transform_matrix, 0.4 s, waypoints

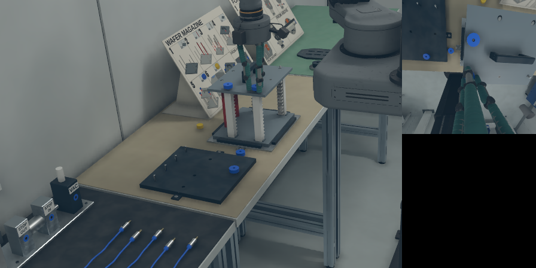R 404 -81 182, 0 0 -100, 73 -68 0, 25. Base. Camera -254 1369 841, 46 -77 -45, -88 -46 -10
matrix: 0.683 0.731 -0.003 0.404 0.731 -0.683 0.002 -0.081 -0.001 -0.003 -1.000 0.182; gripper: 0.025
base: 0.000 0.000 0.000

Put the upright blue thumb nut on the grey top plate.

matrix: 0.990 -0.142 0.002 0.405 -0.142 -0.990 -0.004 -0.082 0.003 0.004 -1.000 0.182; gripper: 0.000
